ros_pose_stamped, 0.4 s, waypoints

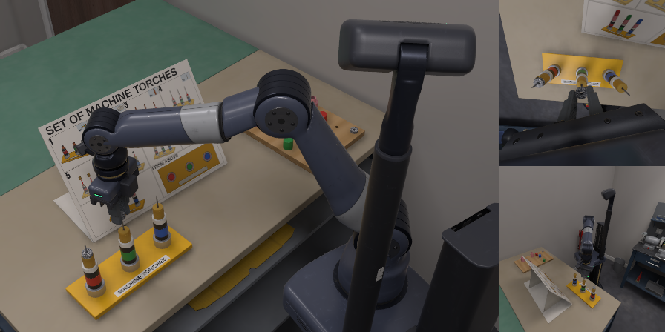R 390 428 186, 0 1 -100, 58 -82 0, 21. Base. Camera -514 693 1147, 62 -40 -67, -54 -84 0
pose: {position: {x: 0.3905, y: 0.4285, z: 0.1863}, orientation: {x: -0.953, y: -0.303, z: -0.003, w: 0.003}}
gripper: {position: 0.0208}
base: {forward: 0.0000, left: 0.0000, turn_left: 0.000}

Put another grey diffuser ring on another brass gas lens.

pose: {position: {x: 0.3902, y: 0.4285, z: 0.1774}, orientation: {x: -0.953, y: -0.303, z: -0.003, w: 0.002}}
gripper: {position: 0.0000}
base: {forward: 0.0000, left: -0.0001, turn_left: 0.000}
